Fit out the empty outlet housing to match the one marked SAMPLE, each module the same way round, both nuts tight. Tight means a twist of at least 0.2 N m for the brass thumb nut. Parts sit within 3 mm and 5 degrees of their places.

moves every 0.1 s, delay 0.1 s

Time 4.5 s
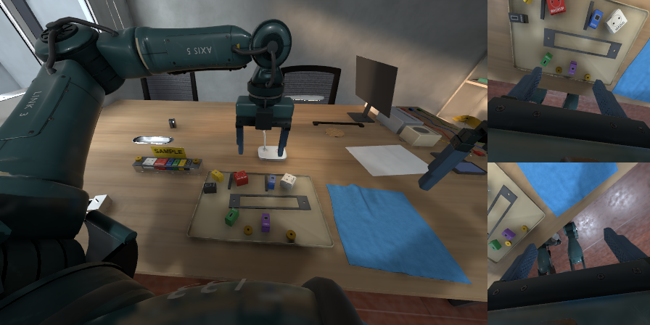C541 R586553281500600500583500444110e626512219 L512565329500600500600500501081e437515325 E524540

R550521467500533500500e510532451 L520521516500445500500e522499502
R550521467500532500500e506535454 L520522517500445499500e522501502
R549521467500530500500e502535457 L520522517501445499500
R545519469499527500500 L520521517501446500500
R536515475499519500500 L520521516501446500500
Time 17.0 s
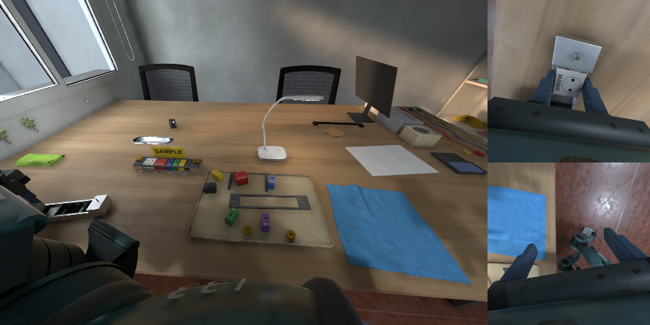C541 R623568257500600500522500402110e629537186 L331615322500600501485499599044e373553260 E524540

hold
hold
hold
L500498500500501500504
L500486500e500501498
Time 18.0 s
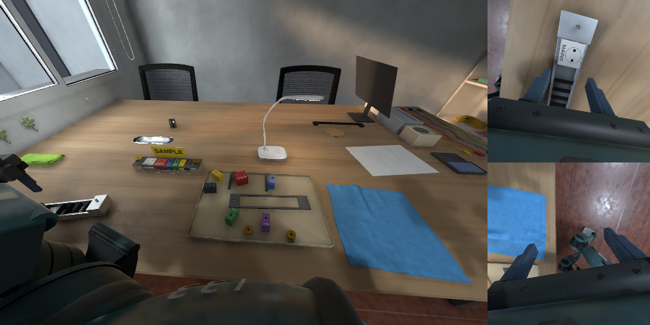C541 R623568257500600500522500402110e629537185 L341601324500600500486500599058e373551256 E524540

L569497515499497500500e501505498
L572500515499497499500
L571500516500497499500
L571501515500497499500
L573500516500497499500e501497524
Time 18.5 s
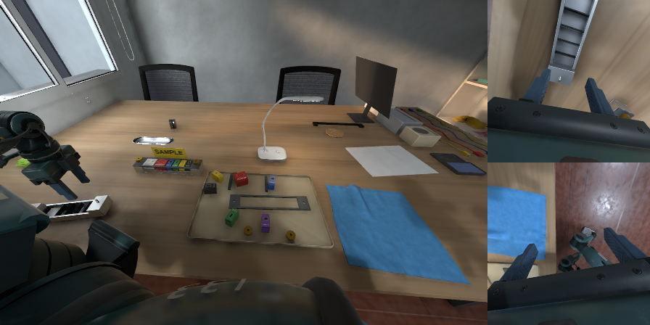C541 R623569257500600500522500402110e629537185 L377600332499600500481500598058e373553256 E524540

L572500516500497500500e502497530
L570500516500497500500e505493538
L570500516500497499500e508488543
L570500516500497499500e512487547
L571500515
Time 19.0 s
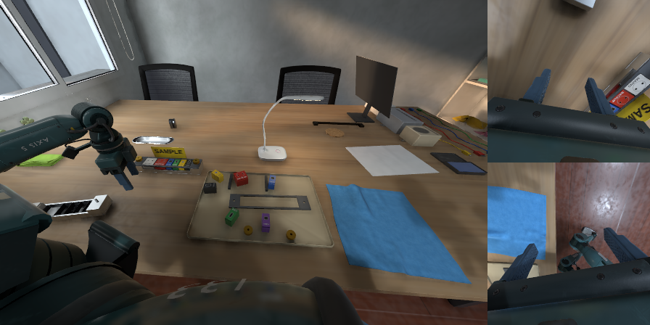C541 R623568257500600500522500402110e629537185 L414600340499600500475500597058e375548273 E524540

L570500516500498500500
L571500515500497500500
L570500516501497499500
L571499516501497499500e542484552
L569499516500497500500
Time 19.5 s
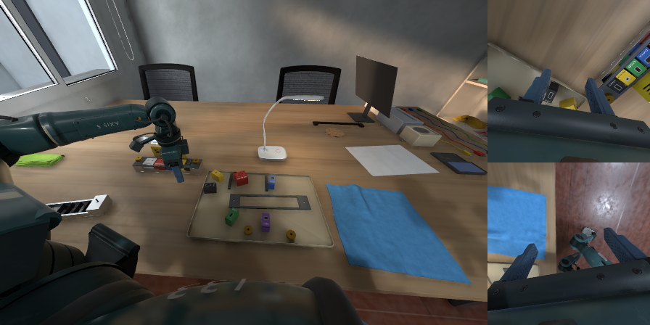C541 R623568257500600500522500402110e629537185 L451600347500600500471500596058e388541301 E524540

L571499517501497500500
L570500516
L569502515500498499500
L560507514
L548512512e545501518
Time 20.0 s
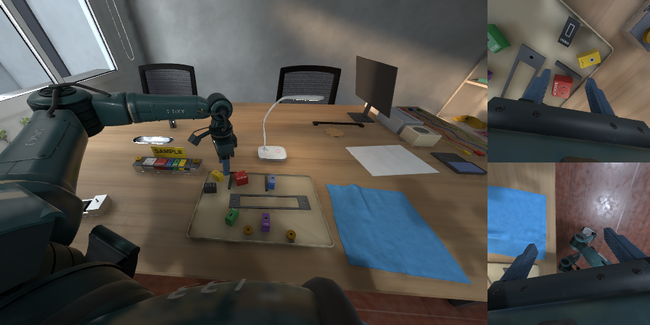C541 R623568257500600500522500402110e629537185 L487600355500600499467501594058e416536323 E524540

L528515507501500500500
L513514504
L503509502
hold
hold
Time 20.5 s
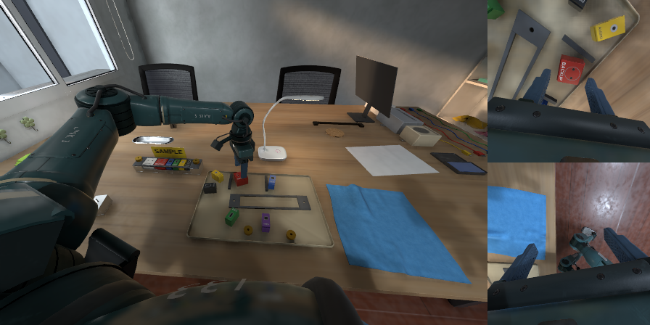C541 R623568257500600500522500402110e629537185 L498606357499600500467500594058e430537329 E524540

hold
L500508502
L501515503
L500519502500499500500
L500517501
L500516500
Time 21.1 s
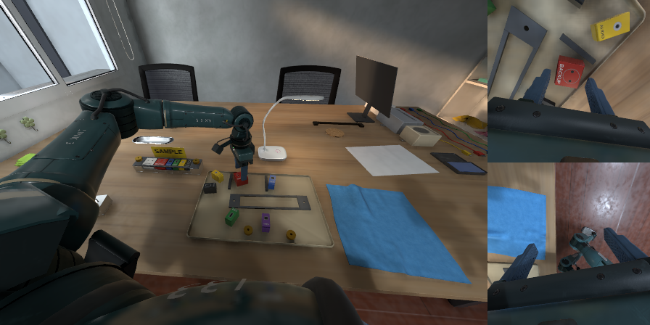C541 R623568257500600500522500402110e629537185 L498611358500600500466500594058e431540329 E524540

L500513500500500500460
L500508500500500500460
L500503500500500500460
L500501500500500500460
L500500500500500500490
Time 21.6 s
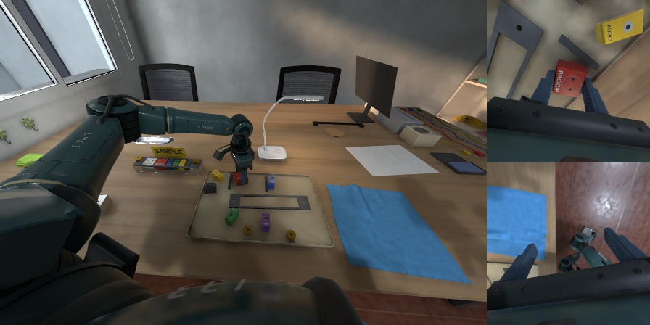C541 R623568257500600500522500402110e629537185 L498617358500600500466500594045e432542329 E524540

L500500500500500500490
L500500500500500500490
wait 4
L500488500
L498473499
L491458498
L479453495500501500500
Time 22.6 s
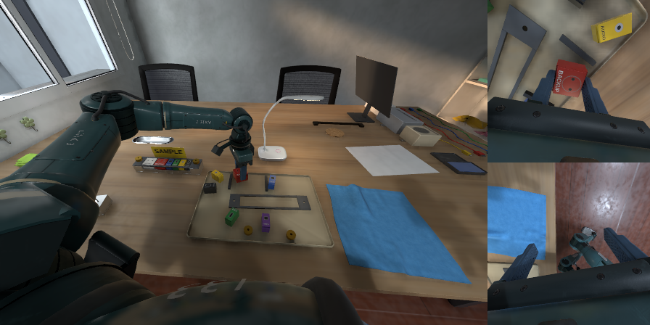C541 R623568257500600500522500402110e629537185 L498610358500600500466500594044e430540329 E524540

L459463491
L442480486499502500500e445494475
L434492484499503500500e441499468
L433497484499503500500
L432500484499503500500
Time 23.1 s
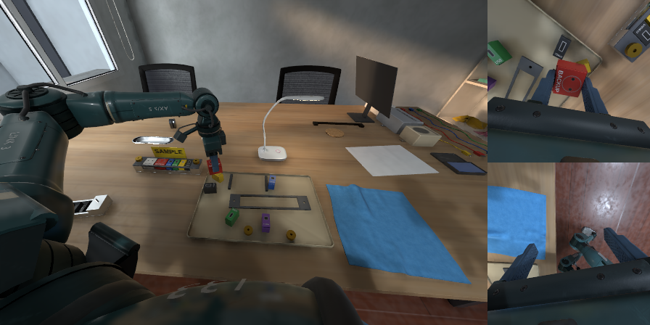C541 R623569257500600500522500402110e629537185 L472596352501600501469500595044e408535319 E524540

L432501484499503500500
L431501484499503501500
L432501484500503501500
L433501484500503500500
L433501484499503500500
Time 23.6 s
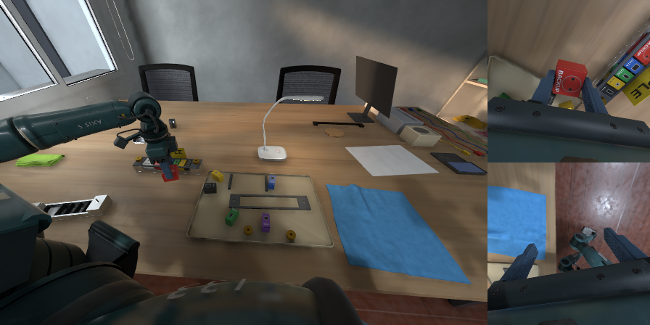C541 R623569257500600500522500402110e629537185 L437596344500600501474500597044e384542295 E524540

L433501485499503500500e481516451
L433501485500503500500e486517453
L433501485500503500500e490517456
L433501484500503501500
L432501485500503501500
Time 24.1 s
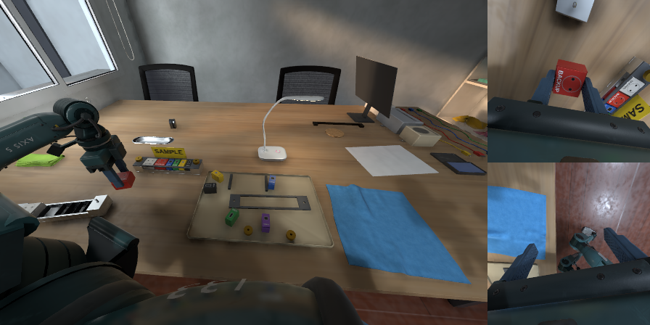C541 R623569257500600500522500402110e629537185 L402596337501600500480500598044e374550269 E524540

L433500485500503500500e498506473
L432500485500503500500e499505478
L432501485500503501500e500504484
L432502485500502501500e500501490
L436505486e500499495
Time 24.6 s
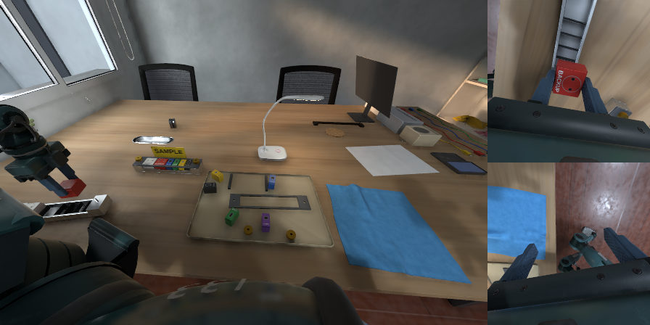C541 R623568257500600500522500402110e629537185 L366596329501600500485500599044e373554255 E524540

L445511488500501501500e500499499
L457517491
L474518496
L488515499
L497509501
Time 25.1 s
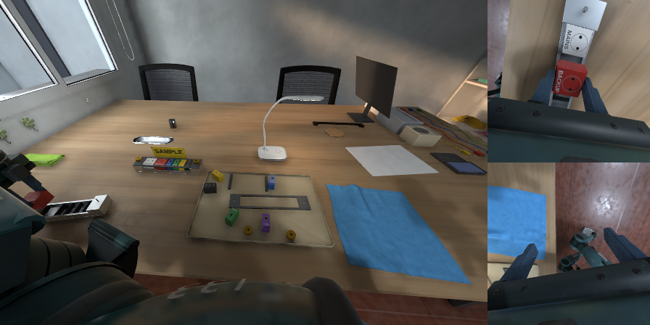C541 R623569257500600500522500402110e629537185 L344603323500600500486500599044e373554254 E524540

hold
hold
hold
L501506501
L501513501
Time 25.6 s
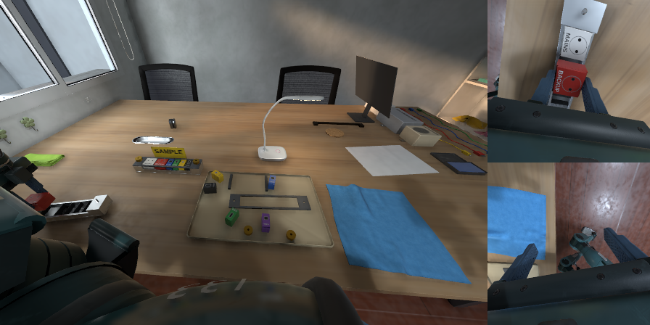C541 R623569257500600500522500402110e629537185 L343605323500600500486500599044e373554254 E524540

L501515500
L501513500
L500512500
L500512500e501506500
L500512500
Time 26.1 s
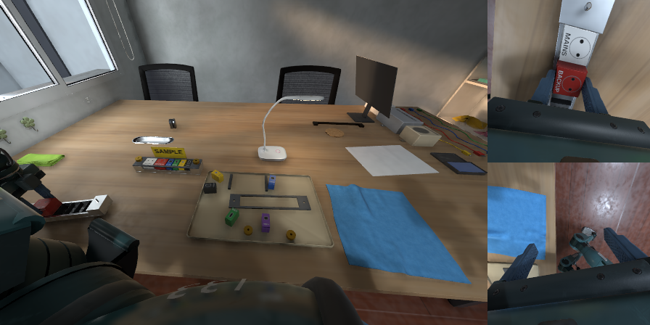C541 R623569257500600500522500402110e629537185 L344612324500600500486500599044e373554254 E524540

L500511500
L500507500
hold
hold
L500502500500500499510
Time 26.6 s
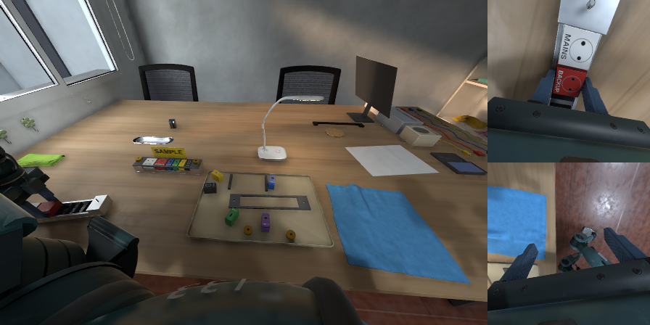C541 R623569257500600500522500402110e629537185 L344615324499600500486500599044e373556254 E524540

hold
L500501500
hold
L500498500500500500504
L500487500
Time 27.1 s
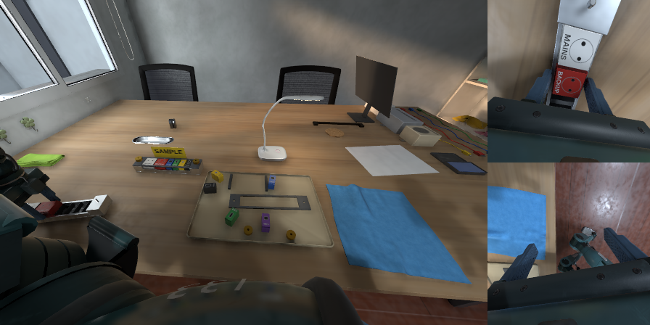C541 R623569257500600500522500402110e629537185 L344616324500600500486500599058e374556254 E524540

L503473501
L518464503e499496497
L537465506499501500500e500498495
L554475509499502500500e500499497
L565488510499503500500e500500501
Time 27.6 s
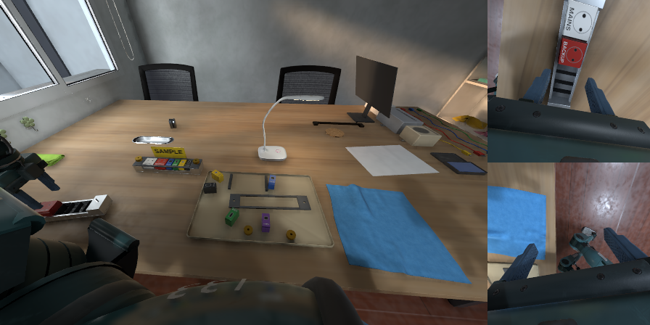C541 R623568257500600500522500402110e629537185 L354601325500600500487500599058e373554253 E524540

L570497511500504500500e500501505
L571499511500505499500e500500511
L573500512500505499500e500498518
L572500512500505499500e501495526
L571500512500505500500e502493532
